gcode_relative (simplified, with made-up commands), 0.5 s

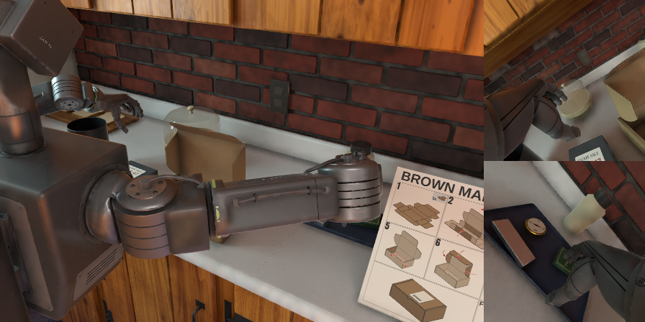R 622 -404 955, -7 -3 -100, 100 0 -7, 70, tips 13 -2 105, 18 80 105, 3 80 106, -11 81 102, -24 81 89. L 537 198 1145, 35 -23 -91, -93 6 -37, 54, tips 12 -6 105, 18 -72 106, 3 -73 106, -10 -73 102, -23 -75 91. Base. Camera -331 -542 1589, 81 38 -46, 42 -91 0

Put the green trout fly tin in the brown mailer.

T1 G91 G1 X52.9 Y-16.3 Z2.2 A1.4 B-2.7 C2.9 S69.7
T2 G91 G1 X0.3 Y0.1 Z-0.2
